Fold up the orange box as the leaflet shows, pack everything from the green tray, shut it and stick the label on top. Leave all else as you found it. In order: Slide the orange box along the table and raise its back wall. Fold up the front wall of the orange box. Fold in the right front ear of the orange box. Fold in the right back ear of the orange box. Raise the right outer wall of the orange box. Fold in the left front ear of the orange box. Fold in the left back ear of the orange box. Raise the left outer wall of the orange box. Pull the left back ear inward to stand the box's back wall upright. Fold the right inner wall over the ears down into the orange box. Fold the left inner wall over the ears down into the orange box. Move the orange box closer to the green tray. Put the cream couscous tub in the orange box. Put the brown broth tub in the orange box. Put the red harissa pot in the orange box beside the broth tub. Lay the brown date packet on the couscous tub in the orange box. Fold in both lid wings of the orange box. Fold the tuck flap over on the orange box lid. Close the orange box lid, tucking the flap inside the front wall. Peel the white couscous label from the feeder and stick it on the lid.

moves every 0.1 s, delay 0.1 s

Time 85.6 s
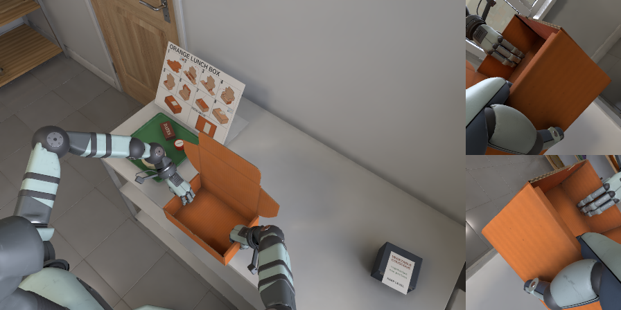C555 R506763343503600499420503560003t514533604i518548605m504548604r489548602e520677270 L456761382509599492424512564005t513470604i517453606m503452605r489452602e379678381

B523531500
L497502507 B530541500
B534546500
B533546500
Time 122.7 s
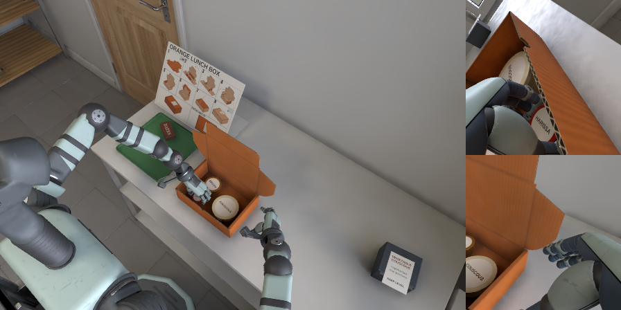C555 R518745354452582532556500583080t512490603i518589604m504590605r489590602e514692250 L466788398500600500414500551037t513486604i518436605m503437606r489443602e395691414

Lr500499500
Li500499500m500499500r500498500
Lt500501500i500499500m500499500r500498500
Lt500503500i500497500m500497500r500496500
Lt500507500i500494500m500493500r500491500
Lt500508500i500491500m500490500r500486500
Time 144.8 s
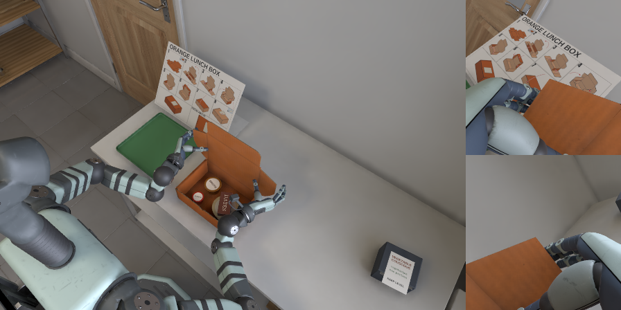C555 R530751391525510596597500475080t513489603i517589604m504590605r489590602e506746290 L469749440589511544544500410081t513511603i518411604m503410606r489410603e378749403

R494498502500509500500e484510524 L505497491501492499500e525524468
R489498494500507500500e483513516 L498497486501493500500e516534458
R483498491500502500500t500501500e486514503 L493499482500498501500i499505502e503528466
R477498489500494499500i501495502e493512487 L492498477500505500500i499507503e488518481
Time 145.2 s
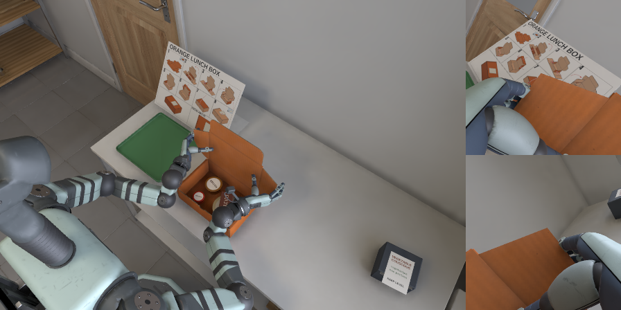C555 R529751393534510593594501466080t513489603i517593603m504590605r489590602e501750298 L472749438585510552552500415081t513511603i518406602m503410606r489410603e387757392

R473497489500487499500e503505472 L493497472501513500500i500508503e474508500
R469496490500481499500i501492503 L495496469501519500500i500509503e465500512
R468495491500478499500i500492503 L496496469500522500500i500508503e460494517
R472493491500476499500i500493502 L495494473500523500500e454487522
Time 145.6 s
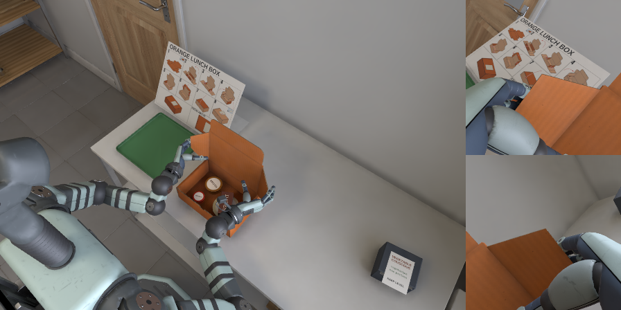C555 R519750388519510598598500481080t513490603i518591603m504590605r489590602e502752288 L469748428592510539539500408081t513511603i517411604m503410606r489410603e377761391

R479491489500475499500 L493492479500524500500e448476528
R485492490500474499500 L493492485500525500500e447466531
R487496494499474499500i500498500 L496496488500526500500i501501501e453461528
R489500499499475500500 L500499491500525500500
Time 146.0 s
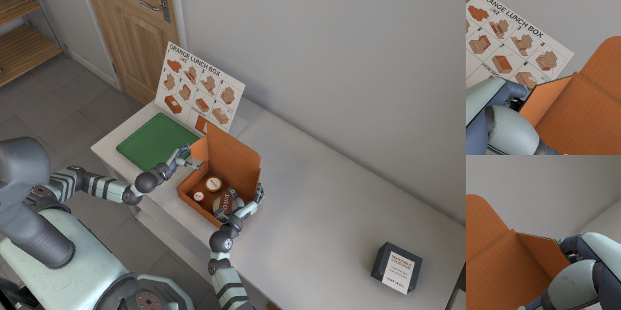C555 R509747385485510598599499515080t513490603i517589604m504590605r489590602e511739270 L467746418599510506506500400081t513511603i517413605m503410606r489410603e357753401

R492501504499479500500 L504500494500521500500i501502501
R495501506499484500500i501494502 L506501496500516500500i502502501
R496500506500489500500i501493502m500496501 L506500497500511500500
R496500505500493500500i500496501 L505501498500507500500i501500500m500503500
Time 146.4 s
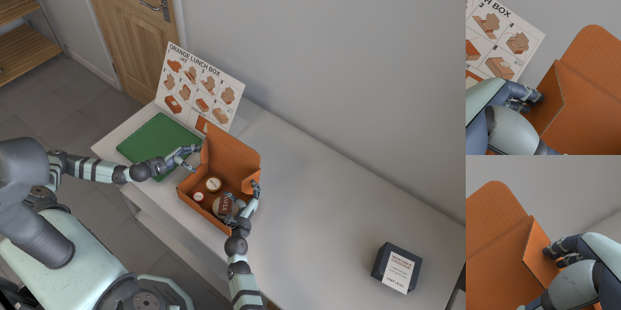C555 R506748385456510589590500544080t513490603i518585605m504594604r489590602e515729265 L468745415596510475475500403081t513511603i518413605m503407605r489410603e347740408

Ri500504499m499493501 L503500499500504500500i500499500m500505501
Ri500506499m499494501 Li499497499m500505501
Ri500506499m499495501 Lm501505501
Rm500496501 Lm501505501
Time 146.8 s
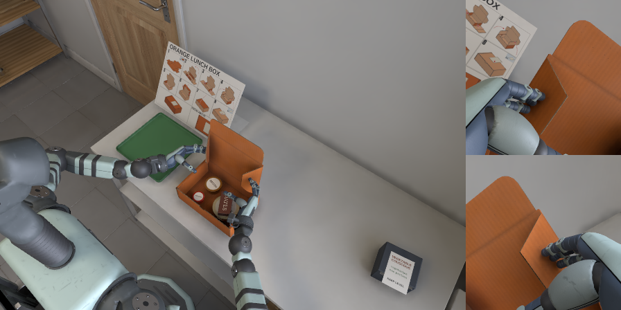C555 R505748386452510587588500548080t513490603i518588604m503590605r489590602e515729265 L469745415595510471471500404081t513511603i518412605m503408605r489410603e347739409

Lm501505501
Rm500497501 L501500499
R498500496500504500500t500505501i500497501m500495500r500497500 L497501497500496500500t500497501i500503501m500504501r500503500
R497502488500512500500t500508501i500494501m500493500r500493500 L490502493500488500500t500494501i500507501m500506500r500507500
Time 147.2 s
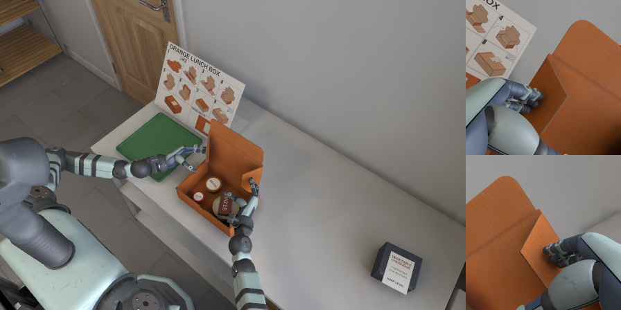C555 R505748386453510588588500547080t513490603i518589604m503588605r489590602e515729265 L469746415595510472471500404081t513511603i518411604m504411605r489410603e347739409

R499503487501521499500t500511501i500491501m500490500r500490500 L489502494501479500500t500491501i500510501m499508500r500510500e511531482
R504502494501528499500t500510501i500490500m500489500r500490500 L495502500501472499500t500490500i500510500m500511500r500510499e533546472
R508503500499527499500i500489500m500488500r500489500 L499503507501473501500t500490500i500511500m500511500r500510500e542544471
R512500499494508495500i500493500m500499500r500490500 L497502511504492507500t500490500i500510500m500511500r500510500e508499503
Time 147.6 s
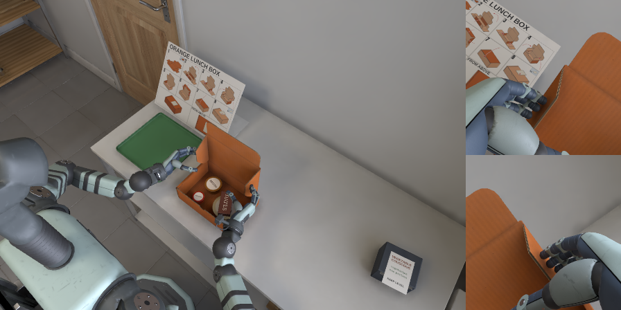C555 R506748383481510598598499519062t513502607i518578605m503577605r489578602e512736267 L466746415600509502502501400066t513500604i517422605m503421605r489422602e352750402

R514496495489487489500t499503498i500503500r500495500 L492496513508513513500t500494501i500502501m499500500r500503500e469447535
R516492492487476486500i500502500m500501500r500497500 L486492516510524516500m500496500e453423540
R515494490485474487500t500504500i500494500m500494500 L484494516509526517500t500492500i500505500m500502500r501500500
R517494490484473486500t500504501i500490500m500493500 L485494516509527519500r500503500
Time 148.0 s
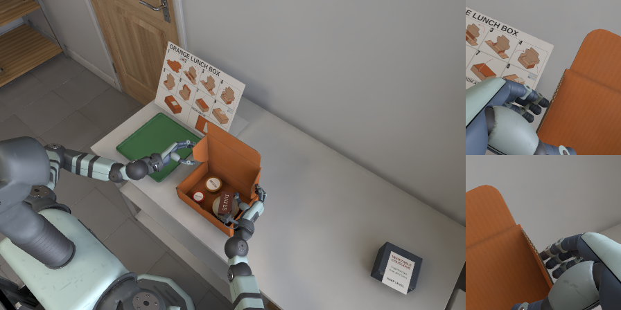C555 R512747381467528590592488537057t512506605i518577605m503576605r490571602e515728262 L463745421595527487483512402055t513493605i517426606m503424605r489427602e346736410

R518493490484472486500t501506500i500490500m500493500 L487493516510528519500t500493499i500506499
R518493491484471486500t500508500i500492500m500495500 L488493516510529519500t500503500i500500499m500503500
R517493492484471486500t500497499i500501500m501500500 L488493516510529519500
R515493494485472486500t500498500i500503500m500501500r500499500 L490493515510528518500i500498500
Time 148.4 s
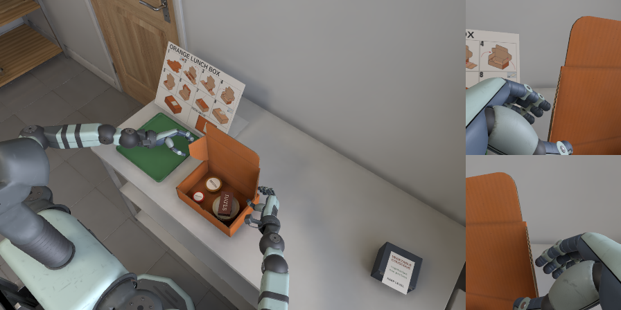C555 R520745376444554563567485573040t513513605i518565605m503567605r490570602e517714258 L457743426573554458442515420044t513488605i517432605m503430605r489430602e338717414

R514492496485473486500t500496500i500504500m500502500 L493493514509527517500
R513493502487476488500t500499500 L499493513508524515500
R512493508489479490500 L505492513507521512500
R510495520493486494500 L517494514505514508500
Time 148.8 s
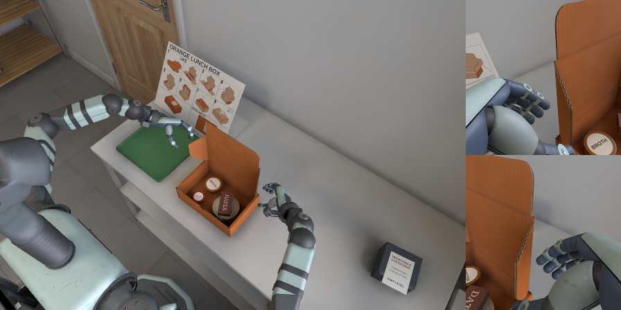C555 R526743375438574528533493594047t513509605i518569605m503569605r490570602e521706272 L455741432540574446415507448048t513491605i517430605m503430605r489430602e348707419

R509495531496494497500r500501500 L529496515503507504500
R505498526 L524498510
R501498511500500499500 L510499504
hold
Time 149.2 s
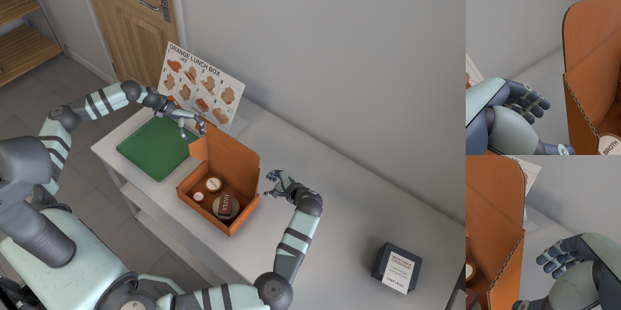C555 R530742385439577518524497597047t513509605i518569605m503569605r490570602e520699291 L464740438530578444410504457048t513491605i517430605m503430605r489430602e365701421

R498498497
hold
L500500500500500501500
R500501501
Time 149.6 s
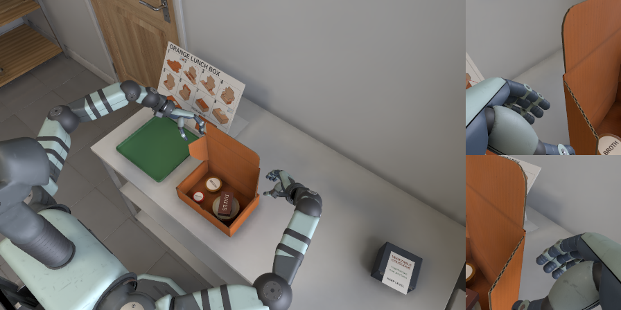C555 R529741385440578518524496597047t513509605i518569605m503569605r490570602e520699291 L463739438530578445410504456048t513491605i517430605m503430605r489430602e366701421

R500501500
R499501499
hold
hold
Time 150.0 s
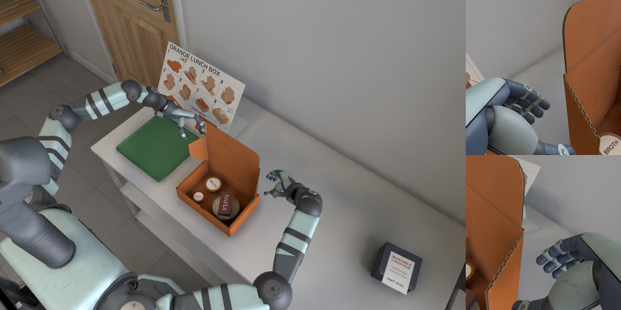C555 R529742385440578518524496597047t513509605i518569605m503569605r490570602e520699292 L464739438530578445410504456048t513491605i517430605m503430605r489430602e366701421

hold
R497483492509502491500t500497500i500503500m500503500r500502500e504507475
R495467484517504481500t500494500i500507500m500507500r500506500e504510450
R493460481522506476500t500491500i500510500m500510500r500509500
R489464488523507477500t500489500i500511500m500511500r500511500 L499498497
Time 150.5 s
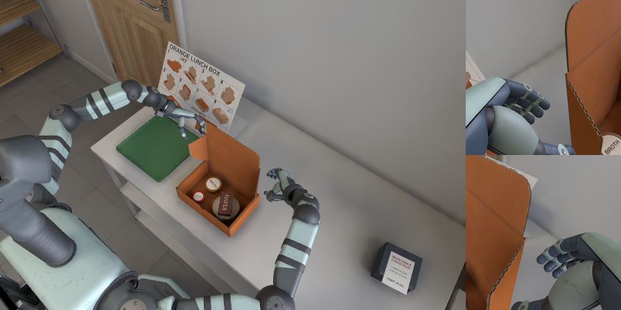C555 R529736383451582529526482595053t513507605i518572606m503572605r489573602e521701281 L464740438530578445410503456048t513491605i517430605m503430605r489430602e366701421

R483471499523509479500t500488500i500511500m500511500r500510500
R479477508523510481500t500489498i500509499m500511500r500508500
R476481513523511482500i500506499m500507500r500507500
R476483515522511482500t500497499
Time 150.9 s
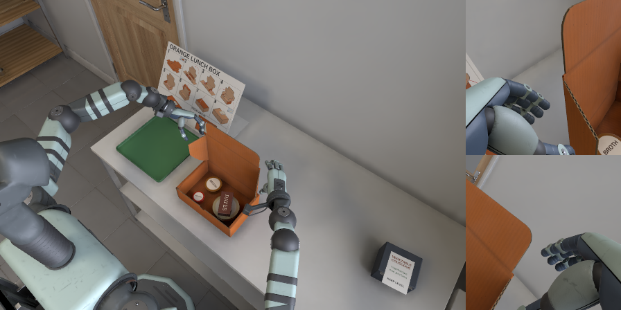C555 R525723383483578560525444579080t512493604i518586605m503586605r489585603e520704264 L464739438530578445410504456048t513491605i517430605m503430605r489430602e366701421

R476488520520511484500
R476493525517511486500e502526530
R476501532513511489500
R477506536511511491500
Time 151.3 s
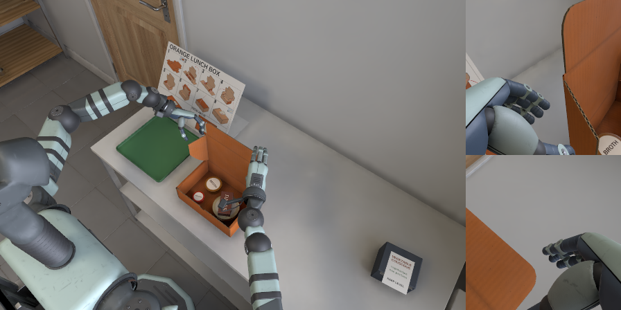C555 R515718393514557581518418555080t512490603i518588605m503589605r489590603e520715274 L464739438530578445410504456048t513491605i517430605m503430605r489430602e366701421

R481509535508509493500
R486512531506507494500
R495513527
R502515522502501498500
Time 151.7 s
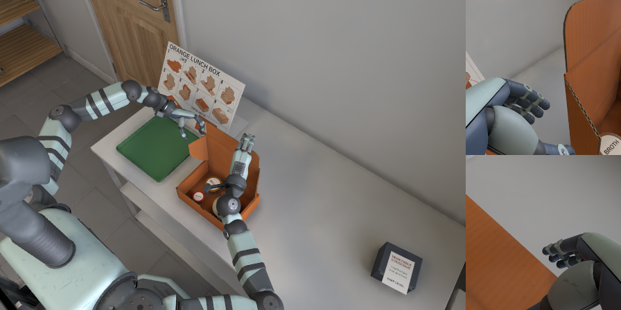C555 R508721407528548583516412545080t512490603i518588605m503589605r489590603e518723289 L464740438530578445410503456048t513491605i517430605m503430605r489430602e366701421

R506514515504500499500
R505514509506500498500e491517511
R502511503509500497500
R499511500510500497500
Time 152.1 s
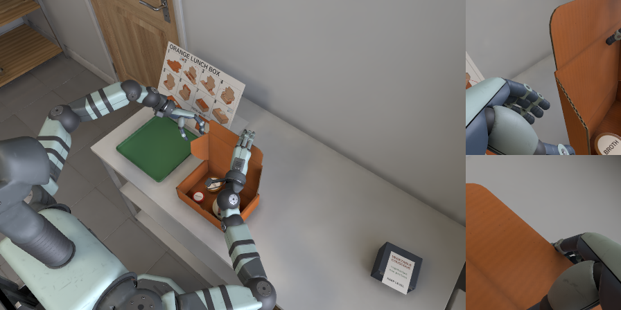C555 R510727414529542586514409540080t513489603i518591604m503589605r489590603e514728296 L463739438530578445410504456048t513491605i517430605m503430605r489430602e366701421

R497511497512500496500i500496502
R496512496513501495500i500494502
R495511496514501494500t501501500i499492503
R494510495515500494500i499490504r500499500
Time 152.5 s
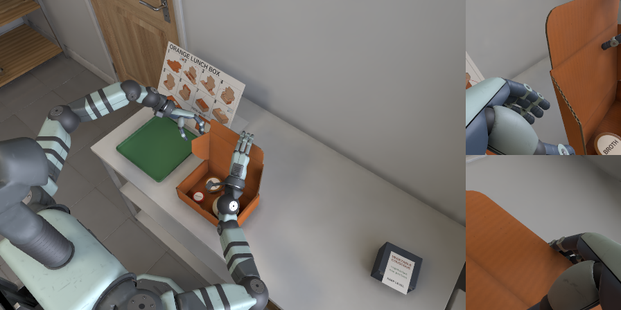C555 R509728413532526591509403524080t512489603i518595602m503589605r489591602e510736299 L463739438530578445410504456048t513491605i517430605m503430605r489430602e367701421

R492512492512500496500i499489504
R491513490508500497500t501504501i500492503m500498500
R494513493t500510503i500489504m500495501
Rt500517504i499485505m500493501
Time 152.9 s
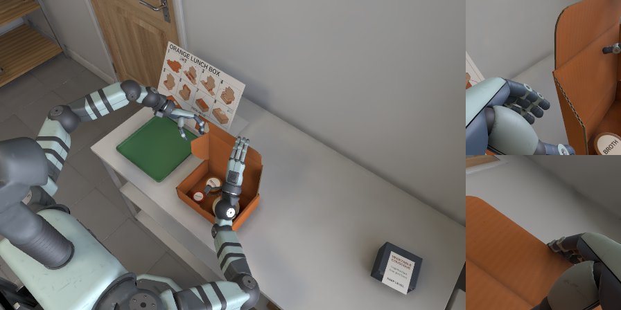C555 R505729410533507594502400506080t512490603i518596601m503592605r489595600e506742302 L463739438530578445410504456048t513491605i517430605m503430605r489430602e367701421

R501511500t500521503i499482506m500490501
R502511501499500501500
Rt500509500m501492501
R501510500t500496500i499487505m501495502
